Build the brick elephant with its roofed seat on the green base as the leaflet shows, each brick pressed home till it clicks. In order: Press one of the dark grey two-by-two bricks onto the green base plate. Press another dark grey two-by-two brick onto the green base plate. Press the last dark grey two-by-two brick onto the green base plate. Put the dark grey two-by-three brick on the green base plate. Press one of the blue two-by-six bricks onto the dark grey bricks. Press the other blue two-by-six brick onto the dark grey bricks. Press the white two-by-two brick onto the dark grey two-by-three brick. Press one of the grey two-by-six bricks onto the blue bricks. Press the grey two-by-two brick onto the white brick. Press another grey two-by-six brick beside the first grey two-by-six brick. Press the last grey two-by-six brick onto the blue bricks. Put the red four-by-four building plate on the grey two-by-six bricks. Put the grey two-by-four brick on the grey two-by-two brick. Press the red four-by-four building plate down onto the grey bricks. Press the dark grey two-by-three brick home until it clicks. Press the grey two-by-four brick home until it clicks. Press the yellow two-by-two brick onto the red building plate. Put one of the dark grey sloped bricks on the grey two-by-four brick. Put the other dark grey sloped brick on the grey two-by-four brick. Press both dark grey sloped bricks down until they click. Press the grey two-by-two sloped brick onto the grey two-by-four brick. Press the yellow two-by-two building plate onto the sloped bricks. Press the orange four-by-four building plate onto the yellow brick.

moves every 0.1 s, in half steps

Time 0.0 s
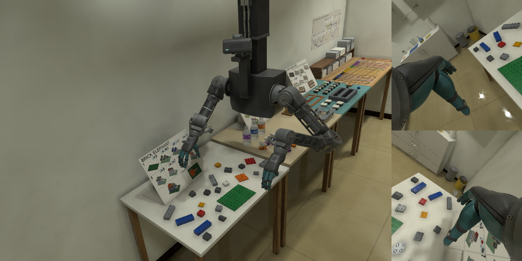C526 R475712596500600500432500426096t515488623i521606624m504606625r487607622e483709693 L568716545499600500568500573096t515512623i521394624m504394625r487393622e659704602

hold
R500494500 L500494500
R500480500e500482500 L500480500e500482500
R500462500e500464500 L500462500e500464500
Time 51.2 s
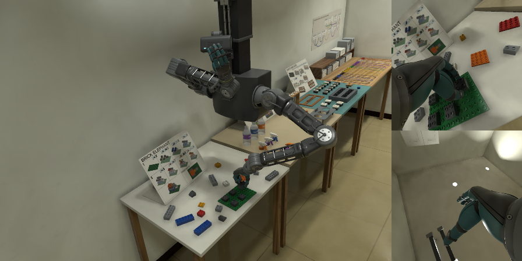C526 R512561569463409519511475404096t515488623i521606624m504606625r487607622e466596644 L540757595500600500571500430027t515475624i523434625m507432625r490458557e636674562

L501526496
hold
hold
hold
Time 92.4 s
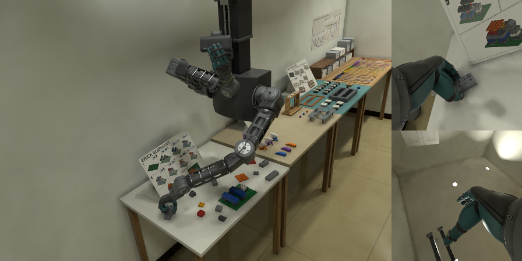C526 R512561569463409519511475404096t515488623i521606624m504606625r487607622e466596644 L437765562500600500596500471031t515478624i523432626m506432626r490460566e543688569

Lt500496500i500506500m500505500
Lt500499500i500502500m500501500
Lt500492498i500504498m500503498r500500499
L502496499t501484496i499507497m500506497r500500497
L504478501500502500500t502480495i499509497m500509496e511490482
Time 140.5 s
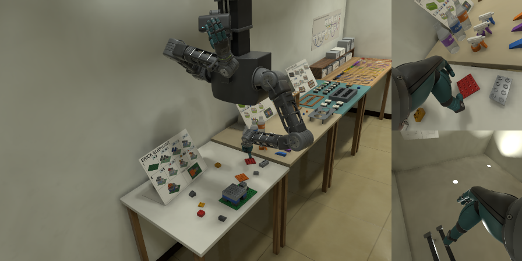C526 R512537569463409519511475404096t515488623i521606624m504606625r487607622e466572644 L561757669500600500508500400034t515487610i515420611m506456574r490459566e612683577

L508528520500492500500
hold
hold
L500500500
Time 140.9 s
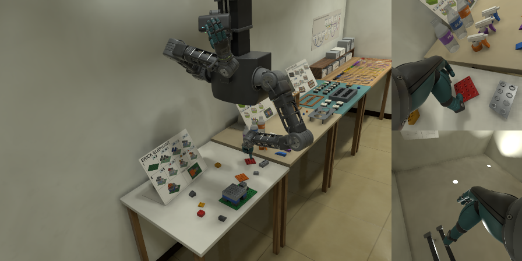C526 R512537569463409519511475404096t515488623i521606624m504606625r487607622e466572644 L561760672500600500512500401034t515487610i515420611m506456574r490459566e613685580

hold
hold
hold
L505508496498498501500
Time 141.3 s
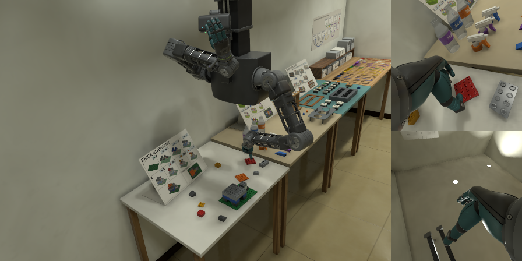C526 R512537569463409519511475404096t515488623i521606624m504606625r487607622e466572644 L561760672500600500512500401034t515487610i515420611m506456574r490459566e613685580

L507518496
L507526496
L501528498
L500528500
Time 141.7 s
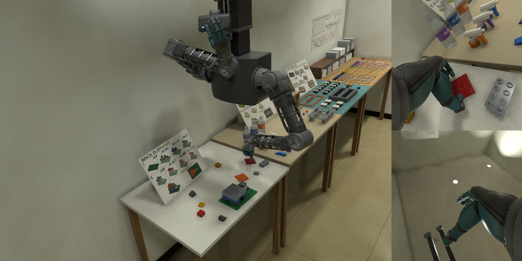C526 R512537569463409519511475404096t515488623i521606624m504606625r487607622e466572644 L562766671500600500513500401034t515487610i515420611m506456574r490459566e613685580

L500528500
L500522500
L500516500
L500510500
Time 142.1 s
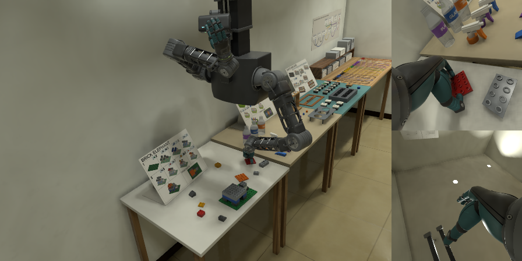C526 R512537569463409519511475404096t515488623i521606624m504606625r487607622e466572644 L562769672500600500513500401034t515487610i515420610m506456574r490459566e612686581

L502508499
Li500499501
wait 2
Li501504498
hold
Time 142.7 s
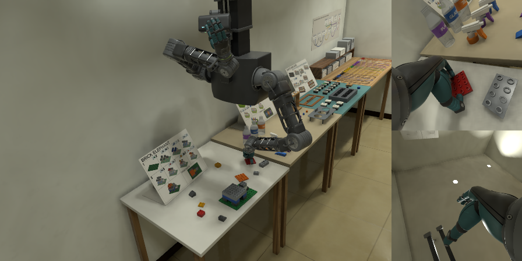C526 R512537569463409519511475404096t515488623i521606624m504606625r487607622e466572644 L562770672500600500513500401034t515488610i515420610m506456574r490459566e612686581

L501504498i500501499
Lt501496500i500502501m500500499r500500499
Lt501495500i500503501m500500497r500500497
hold
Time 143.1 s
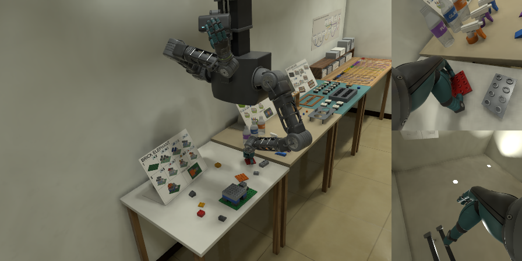C526 R512537569463409519511475404096t515488623i521606624m504606625r487607622e466572644 L562770672500600500512500401033t515487610i516422609m506456573r490459565e612686581

Lt500495499i500503499m500500497r500500497
Lm500500497r500500497
L499504498m500500497
Lr500499498
hold
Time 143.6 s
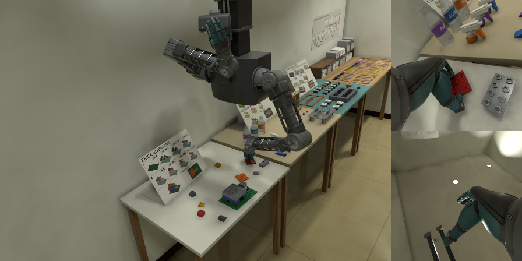C526 R512537569463409519511475404096t515488623i521606624m504606625r487607622e466572644 L563770672500600500512500401033t515487610i516422608m506456568r490459561e612686581

hold
L498502501
L498498501
L498494501
L500490500t501495499i501505499m500500499r500500499
L499480496
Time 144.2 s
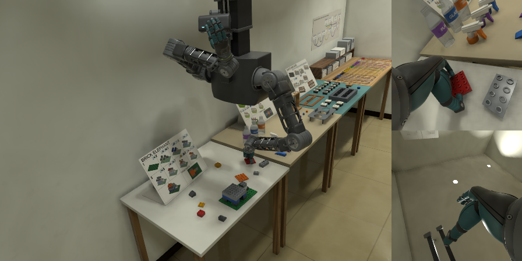C526 R512537569463409519511475404096t515488623i521606624m504606625r487607622e466572644 L562769672500600500513500401033t515487610i516421609m506456568r490458560e612686581

L498464492500498500500t501493499i501506499m500500497r500500498
L488454472500492500500
L477454444500486500500t501492498i501508498m500500497r500499498
L464462415500482500500
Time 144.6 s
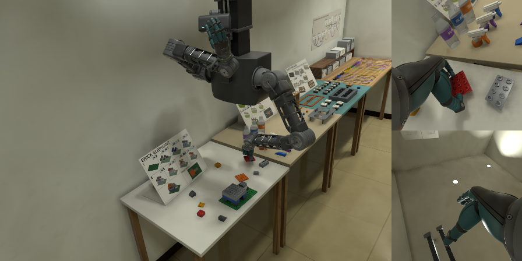C526 R512537569463409519511475404096t515488623i521606624m504606625r487607622e466572644 L560761666500600500518500402033t515487610i516421609m506456565r490458558e615682577

L457470398500480500500
L455476392500478500500t500491499m500499498r500499498
L455478390500478500500
L455480390500478500500
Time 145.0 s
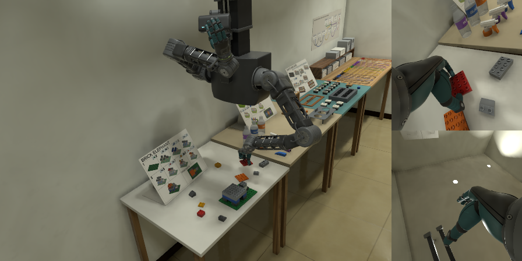C526 R512537569463409519511475404096t515488623i521606624m504606625r487607622e466571644 L552755645500600500532500405033t514487610i516421609m506455563r490457556e618672566

L453480391500478500500
L453480391498478501500
L455480390498478501500
L455482390500478500500
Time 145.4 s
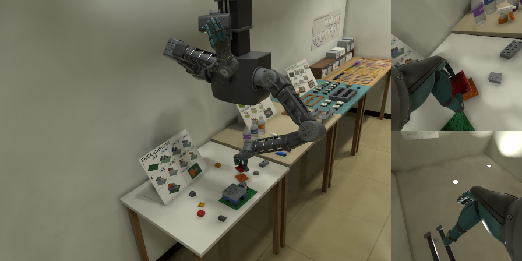C526 R512537569463409519511475404096t515488623i521606624m504606625r487607622e466571644 L543751623500600500546500411033t514487610i516421609m506455563r490457556e620663559

L455482390500478500500
L453480391500478500500
L455480390498478501500
L455482390498478501500e494472481
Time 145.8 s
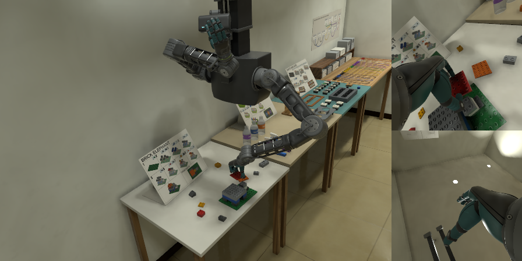C526 R512537569463409519511475404096t515488623i521606624m504606625r487607622e466572644 L534747601500600500559500419033t514487610i516421609m506455563r490457556e620656555

L456484394500478500500
L458490402500480500500
L466500414500482500500
L475514437498486501500
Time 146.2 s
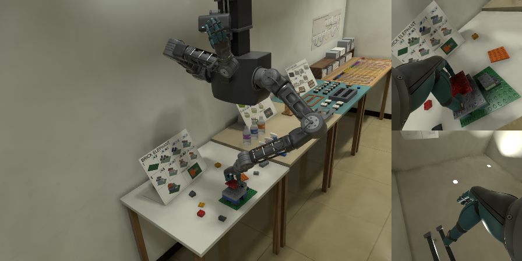C526 R512537569463409519511475404096t515488623i521606624m504606625r487607622e466572644 L526745581500600500570500428033t514487610i516421609m506455563r490457556e618653552

L485530465
L494532487500496500500
L499520498
hold
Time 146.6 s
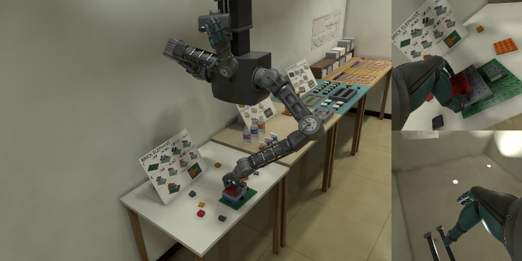C526 R512537569463409519511475404096t515488623i521606624m504606625r487607622e466572644 L524750577500600500573500431033t514487610i516421609m506455563r490457556e616656553

hold
hold
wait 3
L501510502500498500500
L501518504
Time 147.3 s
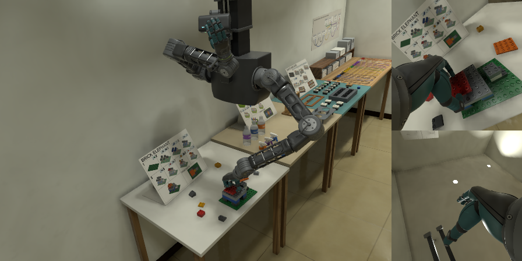C526 R512537569463409519511475404096t515488623i521606624m504606625r487607622e466571644 L523750577500600500573500431033t514487610i516421609m506455563r490457556e616656553

L502518508
L504510505
L501504502
L498504501
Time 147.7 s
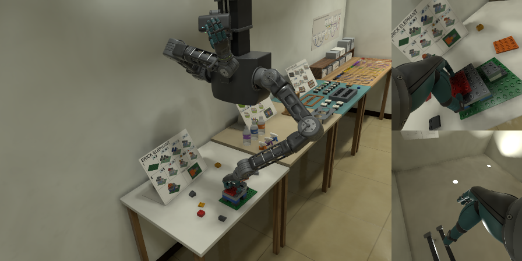C526 R512537569463409519511475404096t515488623i521606624m504606625r487607622e466571644 L524752578500600500573500432033t514487610i516422609m506455563r490457556e615657553

L495504497
L496504495
L500504494
L505504494
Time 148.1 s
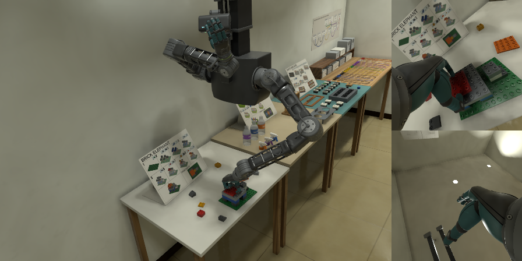C526 R512537569463409519511475404096t515488623i521606624m504606625r487607622e466572644 L523752577500600500573500432033t515487610i516422608m506455563r490457556e615657553

L508506500
L507506504
L504506507
L500506506
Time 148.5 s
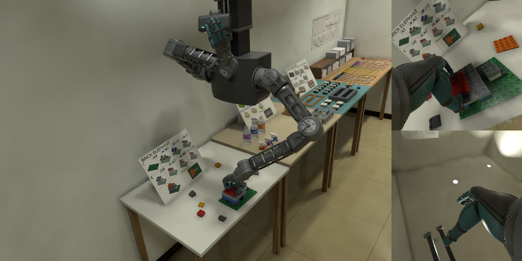C526 R512537569463409519511475404096t515488623i521606624m504606625r487607622e466572644 L524753577500600500573500432033t514487610i516422608m506455563r490457556e615657553

L497506505
L496506501
L499506498
L501506496
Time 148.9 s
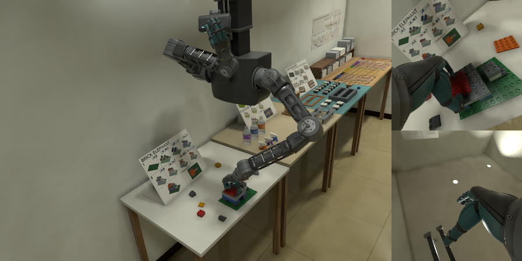C526 R512537569463409519511475404096t515488623i521606624m504606625r487607622e466571644 L523753577500600500573500432034t514487610i516422608m506455563r490457556e615657553

L506508498
L506508500
L506508505
L502508506
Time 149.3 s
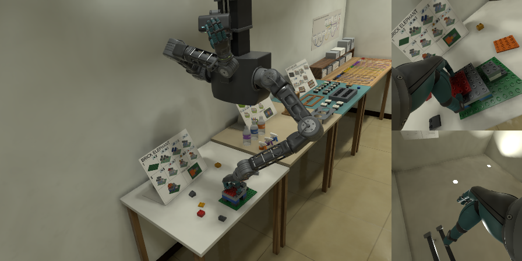C526 R512537569463409519511475404096t515488623i521606624m504606625r487607622e466572644 L523753577500600500573500432034t514487610i516422608m506455563r490457556e615657553

L501508504
L501508502
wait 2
L502512501t503489499i501508499
L502514501i501509499
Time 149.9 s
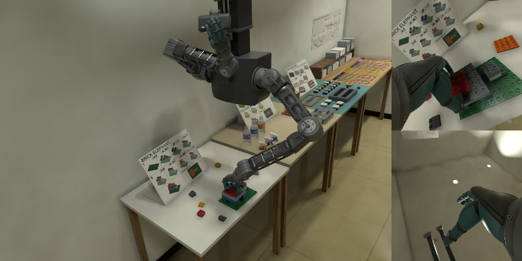C526 R512537569463409519511475404096t515488623i521606624m504606625r487607622e466571644 L523753577500600500573500432034t514487609i516422608m506455563r490457556e615657553

L502518501t502489499
L502520501
L502522501
L502524501
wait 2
L503516503
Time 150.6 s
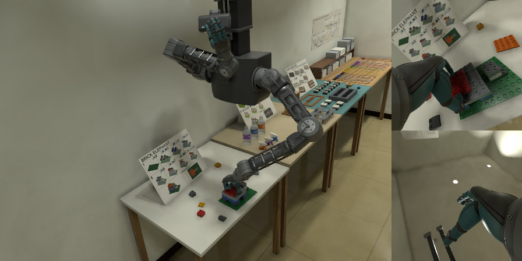C526 R512537569463409519511475404096t515488623i521606624m504606625r487607622e466571644 L523753577500600500573500432034t515488609i517422607m506455563r490457556e615658554

L503510503
hold
L502510501
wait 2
L502506501t500494500i500504500
L502500501t500501500i500501500
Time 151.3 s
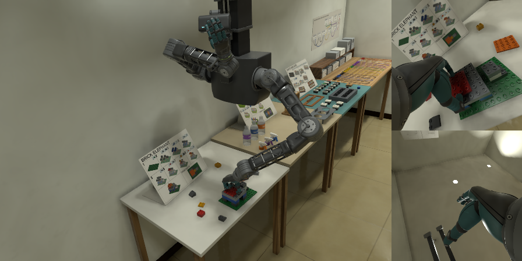C526 R512537569463409519511475404096t515488623i521606624m504606625r487607622e466572644 L523753577500600500573500432034t514487610i516422608m506455563r490457556e615658553

L502494501t499502503i500498502
L501484502t499505507i500496505
L500464500t500504505i499495506e507476489
L499448498t501501502i499496506m500501505r500502504
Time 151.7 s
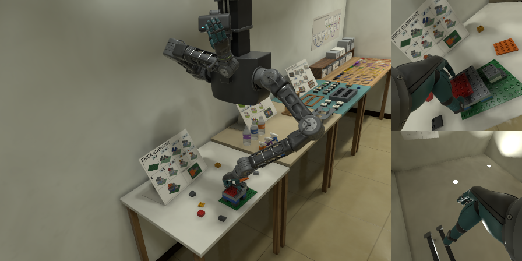C526 R512537569463409519511475404096t515488623i521606624m504606625r487607622e466572644 L524748577500600500573500432041t514492615i515417613m506455563r490457556e616655553

L499458498t501499500m500502507r500501505
Li500499502m500501509r500501505
Lm500500506r500501505
Lm500499504r500501505
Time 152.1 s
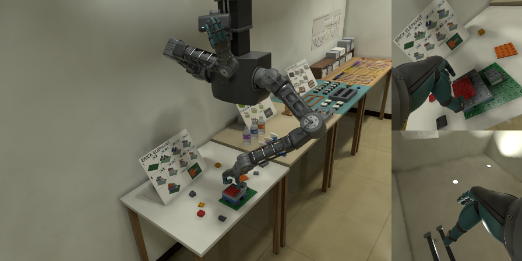C526 R512537569463409519511475404096t515488623i521606624m504606625r487607622e466572644 L524744577500600500573500432039t515491615i515416616m506457572r490459563e617653552

Lm500500502r500501504
Li500499501m500500502
Lt501505504i501494505m499499512
Lt503512507i504486508m499491532
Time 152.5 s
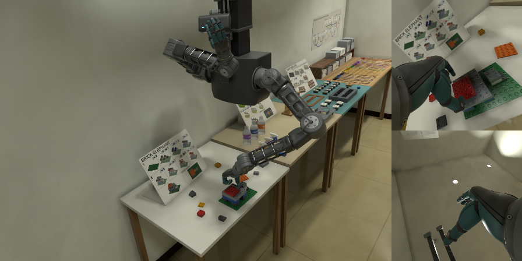C526 R512537569463409519511475404096t515488623i521606624m504606625r487607622e466572644 L524744577500600500573500432044t515493618i516411620m506457581r490459565e617653552

Lt500518507i505482506m499462547
Lt498516504i506487503m501441538
Lt501509501m501455520
Lt500503500i504498500m501474502
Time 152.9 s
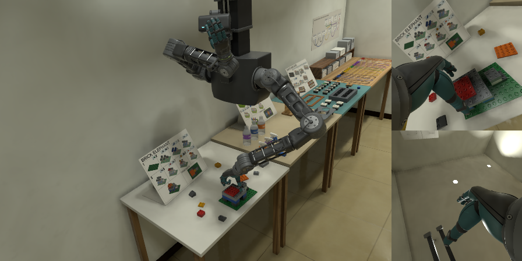C526 R512537569463409519511475404096t515488623i521606624m504606625r487607622e466572644 L524744577500600500573500432096t516511623i522395624m506403626r490459566e617653552

Lt500501500m500488499
Lm500492499
hold
hold
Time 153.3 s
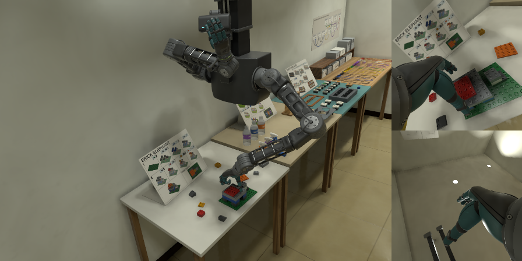C526 R512537569463409519511475404096t515488623i521606624m504606625r487607622e466572644 L524744577500600500573500432096t515512623i524394624m506394625r490459566e617653552

L514488519t500489501i500516501m500512500
L529478541
L549484567500502500500t500486501i500513500m500512500
L560500582500504500500t500488500i500511500m500512500
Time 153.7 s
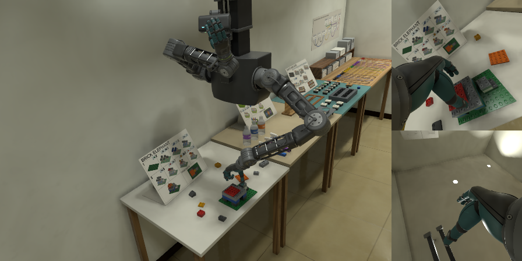C526 R512537569463409519511475404096t515488623i521606624m504606625r487607622e466572644 L530742586500600499573500431075t515499625i524411625m506407625r490459566e622650553

L567512593t500488500i500506500m500512500
L567514593502504499500t500495500i500506500m500511500
L567514593502504499500t500496500i500504500m500505500
L567514593500506500500t500496500m500503500
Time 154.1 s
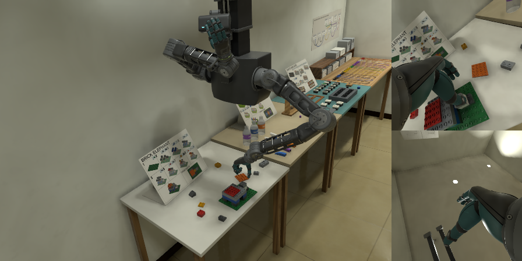C526 R512537569463409519511475404096t515488623i521606624m504606625r487607622e466572644 L544744605500600500571500429057t515490625i524418625m506419625r490459566e629649556

L568516594t500494500i499503500m500502500
L570516594500504500500t500497500i500501500m500501500
L570516594500504500500t500495500i500503500m500503500
L567514593500506500500t500501500i500499500m501500500
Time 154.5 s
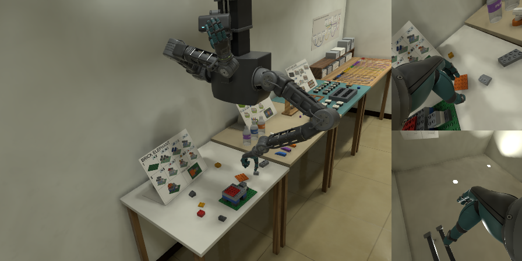C526 R512537569463409519511475404096t515488623i521606624m504606625r487607622e466572644 L557748624500600499569500428049t515485625i524421625m506421625r490459566e635651562

L567514593i500499500m500499500
L567516593500504500500
L569516592502504499500
L567516591500504500500
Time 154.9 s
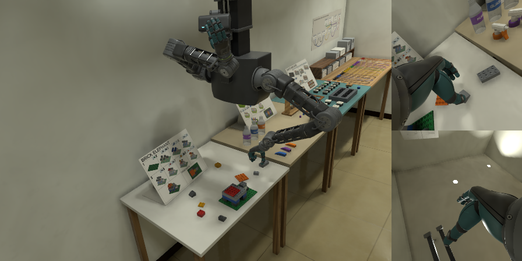C526 R512537569463409519511475404096t515488623i521606624m504606625r487607622e466572644 L571751643500600500567500426052t515487624i524420625m506420625r490459566e641655570

L563516585500504500500
L559518578500504500500
L546522561500504500500
L534526542
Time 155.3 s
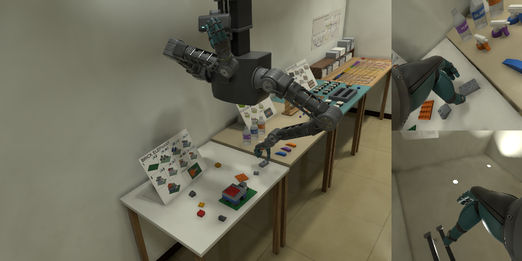C526 R512537569463409519511475404096t515488623i521606624m504606625r487607622e466572644 L581755657500600500565500424052t515487624i524420625m506419625r490459566e646659579

L517520522
L507508508
hold
hold
hold
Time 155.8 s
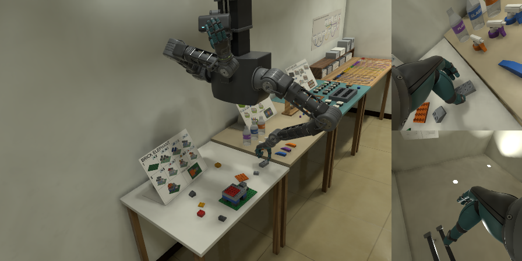C526 R512537569463409519511475404096t515488623i521606624m504606625r487607622e466572644 L582757659500600500565500424052t515487624i524420625m506419625r490459566e647660582

hold
hold
L499522498t500495500i500505500m500505500
L501542496502500499500
L499546496t500495500i500505500m500505500
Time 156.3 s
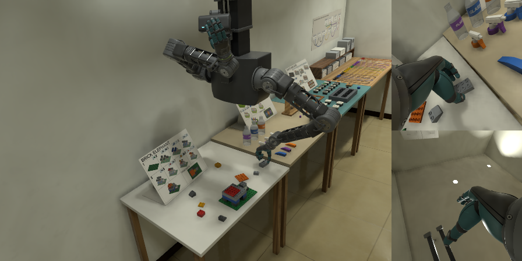C526 R512537569463409519511475404096t515488623i521606624m504606625r487607622e466572644 L582762658500600500565500424044t515483625i524424625m506424625r490459566e646662582

L499534498t500496500i500505500m500505500
L501520502t500496500i500505500m500505500
Lt500496500i500505500m500505500
L500502500t500496500i500505500m500505500
